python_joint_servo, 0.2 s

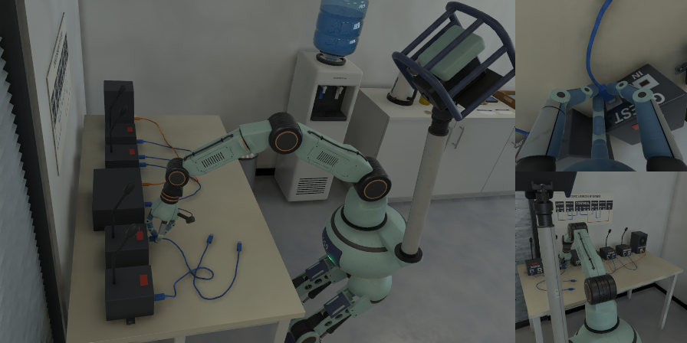R joints 8 48 65 8 44 -37, 661 -85 798, 23 4 -97, 89 39 23, 11, tips 0 -13 145, 15 9 147, -11 1 144. Torso joints 190. Base. Camera 833 1036 1821, -34 -77 -54, -94 31 14
arm.servo_j([0.148, 0.831, 1.137, 0.139, 0.767, -0.641])
arm.gripper.move(0.011)
arm.move_thumb(0.000, -0.013, 0.145)
arm.move_index(0.015, 0.009, 0.147)
arm.move_middle(-0.011, 0.001, 0.144)
torso.move(0.190)
base.move(0.000, 0.000, 0.000)

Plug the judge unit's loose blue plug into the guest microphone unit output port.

arm.servo_j([0.153, 0.759, 1.324, 0.237, 0.505, -0.743])
arm.gripper.move(0.000)
arm.move_thumb(0.000, -0.001, 0.139)
arm.move_index(-0.005, -0.003, 0.134)
arm.move_middle(0.004, -0.002, 0.136)
